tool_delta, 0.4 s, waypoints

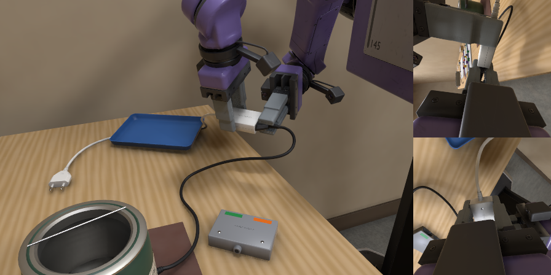R 42 245 578, 16 95 26, 48 -31 82, 39. L 103 248 549, -48 31 -82, 15 95 27, 13. Camera 344, -1 45 90, 100 3 0

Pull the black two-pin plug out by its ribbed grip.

R500500500500500500490 L480500500500500500487
